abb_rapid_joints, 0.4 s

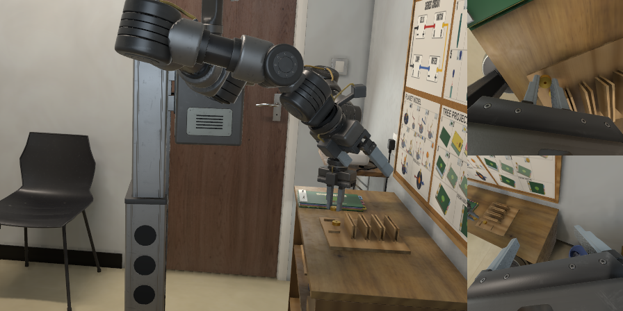R joints 63 124 -71 133 -28 11 -94, 343 -525 315, 71 25 -66, 38 -92 6, 110. L joints 86 2 -110 93 -70 -6 48, 462 27 53, 1 0 -100, 73 -69 0, 23. Torso joints 773. Base. Camera -36 -1546 544, 11 97 -21, 99 -10 5
T_ROB_R: MoveAbsJ [62.6,124.0,-71.2,132.6,-27.7,10.7,-93.7], vmax, fine, tool0;
T_ROB_R: g_MoveTo 110.0;
T_ROB_L: MoveAbsJ [86.0,2.2,-110.2,93.4,-70.0,-5.5,47.6], vmax, fine, tool0;
T_ROB_L: g_MoveTo 22.9;
Set_torso [772.9];
Set_base [0.0,0.0,0.0];

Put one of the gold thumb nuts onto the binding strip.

T_ROB_R: MoveAbsJ [62.8,123.9,-71.8,132.6,-27.4,10.4,-94.1], vmax, fine, tool0;
T_ROB_L: MoveAbsJ [88.9,13.4,-111.1,105.7,-69.3,-6.9,71.1], vmax, fine, tool0;
T_ROB_L: g_MoveTo 0.0;
Set_torso [775.5];
Set_base [0.0,0.1,0.0];
